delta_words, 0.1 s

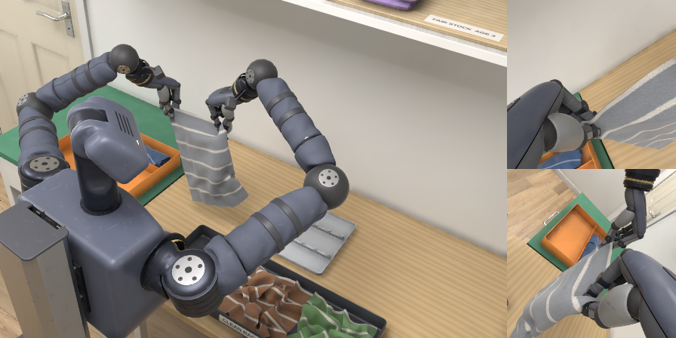R -46 823 1197, 1 99 10, -85 -4 52, 0, tips 13 37 125, 17 50 125, 6 45 63, -10 43 55, -22 42 50. L -185 861 1309, 15 98 -13, -63 0 -78, 0, tips 15 -47 124, 22 -55 127, 4 -48 124, -12 -47 122, -28 -49 109. Camera 1183, 3 62 78, 100 -5 0

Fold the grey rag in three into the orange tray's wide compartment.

R left 2 down 11 away 3 cw 1 tipright 1t504520493i504482492m500500500r500500500l501500500 L left 6 up 6 away 5 tipaway 5 ccw 3 tipleft 3 open 1t504471484i497524489m501507497r500500500l500500500
